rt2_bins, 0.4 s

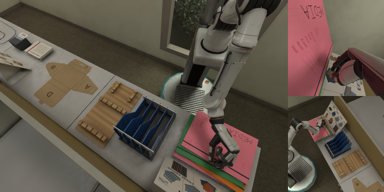R 749 59 97, 73 -24 -64, 42 90 14, 3, tips 21 55 176, 34 78 178, 9 80 178, -14 59 89, -30 55 80. Base. Camera 897 -220 874, -47 -17 -86, -26 97 -5

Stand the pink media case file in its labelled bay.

0 80 147 145 99 166 149 214 128 125 128 127 131 128 128 130 128 128 127 130 128 128 129 128 128 128
